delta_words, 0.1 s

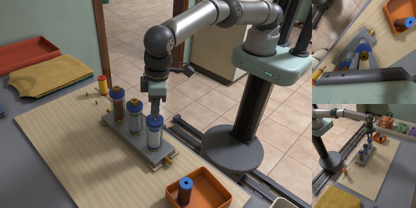R 3 485 570, -4 100 -3, 6 -3 -100, 25. Base. Camera 688, 1 63 78, 100 -1 0

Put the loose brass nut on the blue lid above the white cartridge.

R down 3 tipaway 0 close 9 B500500500
